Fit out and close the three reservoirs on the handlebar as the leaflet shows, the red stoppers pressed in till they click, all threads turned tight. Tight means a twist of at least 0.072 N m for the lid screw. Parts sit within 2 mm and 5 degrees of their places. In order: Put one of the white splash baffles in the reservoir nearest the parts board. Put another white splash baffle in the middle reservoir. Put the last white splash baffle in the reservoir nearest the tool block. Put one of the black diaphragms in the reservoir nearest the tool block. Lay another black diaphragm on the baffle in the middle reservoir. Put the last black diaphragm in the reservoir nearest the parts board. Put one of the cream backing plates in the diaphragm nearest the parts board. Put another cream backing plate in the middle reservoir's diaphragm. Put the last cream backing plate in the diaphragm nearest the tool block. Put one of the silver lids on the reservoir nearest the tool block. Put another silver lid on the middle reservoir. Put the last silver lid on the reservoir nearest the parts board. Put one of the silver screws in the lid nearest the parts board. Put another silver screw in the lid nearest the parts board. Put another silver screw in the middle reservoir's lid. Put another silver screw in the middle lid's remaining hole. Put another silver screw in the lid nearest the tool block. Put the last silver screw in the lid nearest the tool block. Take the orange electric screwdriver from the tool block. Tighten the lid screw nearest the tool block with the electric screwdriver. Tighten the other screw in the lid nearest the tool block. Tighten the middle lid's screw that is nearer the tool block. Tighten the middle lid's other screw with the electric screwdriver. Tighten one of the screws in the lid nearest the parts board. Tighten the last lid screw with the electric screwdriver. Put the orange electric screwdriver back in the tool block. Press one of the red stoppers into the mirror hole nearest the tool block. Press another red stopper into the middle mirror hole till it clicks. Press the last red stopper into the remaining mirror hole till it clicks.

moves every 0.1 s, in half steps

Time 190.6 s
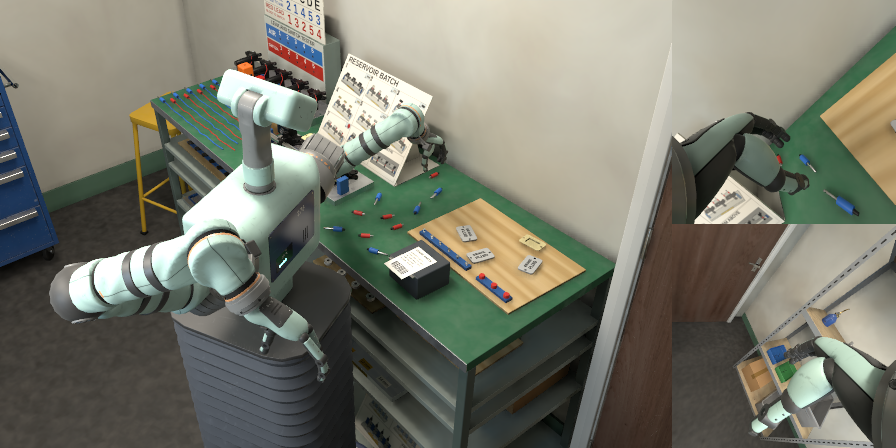C537 R478695425500600500589500454080t513490603i518589604m503590605e395685453 L561781684500600500424500435049t513492605i520430606m506429606e478776671

L582512436e579504496
L583514437499500498500
L583516437
L582518436499500498500
L582520436
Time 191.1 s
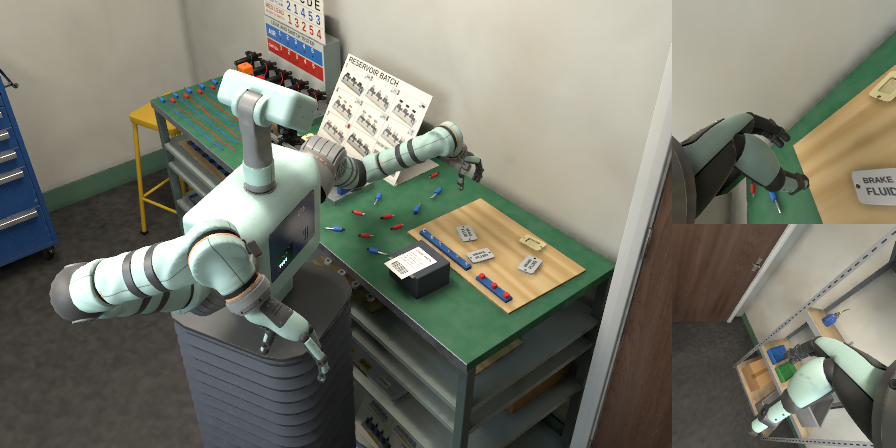C537 R478695425500600500589500454080t513490603i518589604m503590605e395685453 L582786668500600500425500434049t513492605i520430606m506429606e500776668

L582522438499500498500
L580524440
L579526438499500498500
L579530438
L579534438499500498500
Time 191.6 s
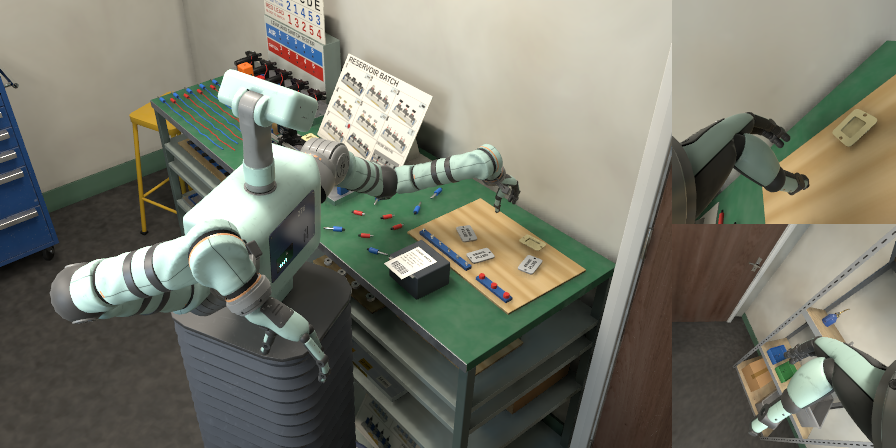C537 R478695425500600500589500454080t513490603i518589604m503590605e395685453 L607795649499600500426500433049t513492605i520430606m506429606e521776657

L575536440
L570540446499500498500
L562544452
L542540465
L521532481
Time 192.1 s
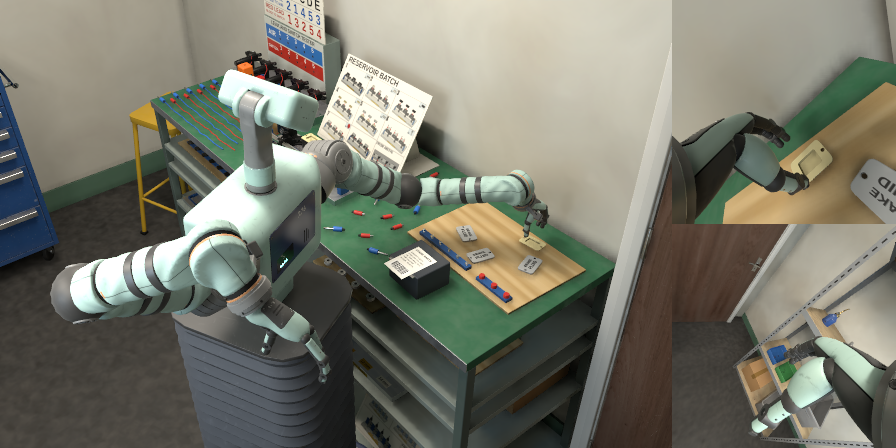C537 R478695424500600500589500454080t513490603i518589604m503590605e395685453 L623806637499600500426500433049t513492605i520430606m506429606e535775644

L507518493
L500504500499500498500
hold
hold
hold
hold
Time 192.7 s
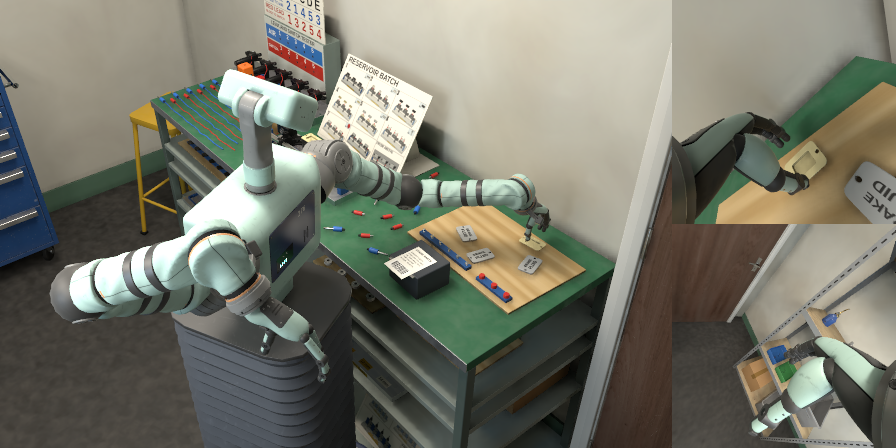C537 R478695425500600500589500454080t513490603i518589604m503590605e395685453 L624807636500600500426500433049t513492605i520430606m506429606e536775643

L497498499
L496498501
hold
hold
hold
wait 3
